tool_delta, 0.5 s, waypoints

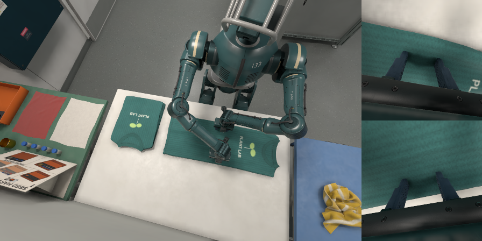R 154 1067 163, 0 100 -1, 97 0 -23, 54. L 194 1068 340, 0 100 0, 97 -1 -23, 54. Base. Camera 1886, -6 93 35, 100 6 0

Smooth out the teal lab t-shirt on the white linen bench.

R500500504 L500500504
